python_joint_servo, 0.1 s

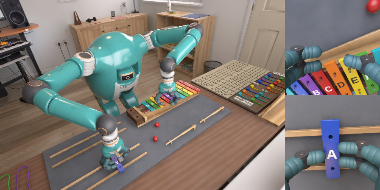R joints 102 84 -84 96 -84 73 -50, 530 -357 20, -1 0 -100, -9 -100 0, 16, tips 0 -18 128, 12 15 130, -12 15 129. L joints 131 47 -94 105 -77 74 -40, 461 22 90, 0 0 -100, -55 -84 0, 29, tips 0 24 130, 12 -22 131, -12 -22 131. Torso joints 356. Base. Camera 956 -511 662, -66 49 -57, 64 77 -7
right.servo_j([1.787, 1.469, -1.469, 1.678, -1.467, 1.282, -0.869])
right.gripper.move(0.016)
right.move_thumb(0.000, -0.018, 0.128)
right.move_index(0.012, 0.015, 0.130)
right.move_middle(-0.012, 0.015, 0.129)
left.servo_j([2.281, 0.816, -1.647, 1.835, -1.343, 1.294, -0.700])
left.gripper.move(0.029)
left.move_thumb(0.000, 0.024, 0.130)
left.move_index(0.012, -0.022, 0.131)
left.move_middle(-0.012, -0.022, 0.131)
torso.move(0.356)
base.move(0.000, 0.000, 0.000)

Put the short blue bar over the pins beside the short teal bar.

right.servo_j([1.789, 1.470, -1.468, 1.679, -1.467, 1.286, -0.869])
right.gripper.move(0.002)
right.move_thumb(0.000, -0.003, 0.120)
right.move_index(0.012, 0.002, 0.124)
right.move_middle(-0.012, 0.002, 0.123)
left.servo_j([2.202, 0.872, -1.626, 1.704, -1.370, 1.327, -1.252])
left.move_thumb(0.000, 0.025, 0.130)
